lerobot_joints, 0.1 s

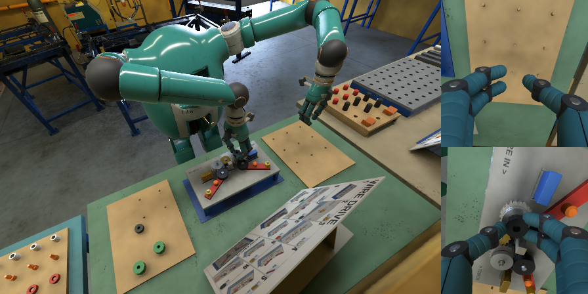R joints 116 30 -99 94 111 -68 60, 400 35 106, -1 -1 -100, 94 35 -1, 17, tips 0 -17 145, 12 18 146, -12 17 146. L joints 97 84 -85 106 -76 83 134, 435 332 152, 0 1 -100, -5 100 1, 19, tips 0 19 145, 12 -18 147, -12 -18 147. Torso joints 485. Base. Camera 809 -193 650, -62 26 -74, 46 89 -7
{"right_j1.pos": 115.9, "right_j2.pos": 30.0, "right_j3.pos": -98.5, "right_j4.pos": 94.4, "right_j5.pos": 111.4, "right_j6.pos": -68.2, "right_j7.pos": 60.0, "right_grip.pos": 13, "right_thumb_x.pos": 0.0, "right_thumb_y.pos": -16.6, "right_thumb_z.pos": 144.5, "right_index_x.pos": 11.5, "right_index_y.pos": 18.0, "right_index_z.pos": 146.0, "right_middle_x.pos": -11.5, "right_middle_y.pos": 17.0, "right_middle_z.pos": 146.0, "left_j1.pos": 96.7, "left_j2.pos": 84.0, "left_j3.pos": -85.2, "left_j4.pos": 105.5, "left_j5.pos": -76.3, "left_j6.pos": 83.3, "left_j7.pos": 133.8, "left_grip.pos": 15, "left_thumb_x.pos": 0.0, "left_thumb_y.pos": 18.7, "left_thumb_z.pos": 145.3, "left_index_x.pos": 11.5, "left_index_y.pos": -17.7, "left_index_z.pos": 146.8, "left_middle_x.pos": -11.5, "left_middle_y.pos": -17.8, "left_middle_z.pos": 147.1, "t1.pos": 485.3, "forward.pos": 0.0, "left.pos": 0.0, "turn_left.pos": 0.0}

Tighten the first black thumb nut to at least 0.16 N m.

{"right_j1.pos": 118.6, "right_j2.pos": 29.3, "right_j3.pos": -102.1, "right_j4.pos": 93.9, "right_j5.pos": 114.8, "right_j6.pos": -65.4, "right_j7.pos": 87.2, "right_grip.pos": 2, "right_thumb_x.pos": 0.0, "right_thumb_y.pos": 8.8, "right_thumb_z.pos": 131.0, "right_index_x.pos": 11.5, "right_index_y.pos": -2.8, "right_index_z.pos": 137.4, "right_middle_x.pos": -11.5, "right_middle_y.pos": -4.0, "right_middle_z.pos": 137.5, "left_j1.pos": 96.6, "left_j2.pos": 83.9, "left_j3.pos": -85.2, "left_j4.pos": 105.4, "left_j5.pos": -76.4, "left_j6.pos": 83.3, "left_j7.pos": 133.8, "left_grip.pos": 15, "left_thumb_x.pos": 0.0, "left_thumb_y.pos": 18.0, "left_thumb_z.pos": 145.3, "left_index_x.pos": 11.5, "left_index_y.pos": -17.0, "left_index_z.pos": 146.8, "left_middle_x.pos": -11.5, "left_middle_y.pos": -17.9, "left_middle_z.pos": 147.0, "t1.pos": 485.5, "forward.pos": 0.1, "left.pos": 0.0, "turn_left.pos": 0.0}
